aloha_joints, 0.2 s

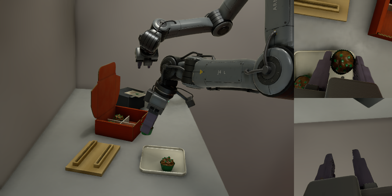R joints 27 30 -50 90 -43 -105 -37, 500 -305 194, 33 -71 -62, 89 46 -6, 34. L joints -14 26 -41 112 17 -70 35, 327 154 95, 34 3 -94, 7 -100 0, 41. Torso joints 624. Base. Camera 71 1015 475, 28 -91 -30, -95 -31 6
[-0.243, 0.462, -0.709, 1.949, 0.299, -1.229, 0.608, 0.44, 0.467, 0.528, -0.878, 1.565, -0.745, -1.830, -0.653, 0.36, 0.624, 0.000, 0.000, 0.000]

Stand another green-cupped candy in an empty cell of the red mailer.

[-0.101, 0.394, -0.831, 1.863, 0.359, -1.281, 0.605, 0.41, 0.467, 0.528, -0.877, 1.565, -0.745, -1.829, -0.653, 0.36, 0.624, 0.000, 0.000, 0.000]
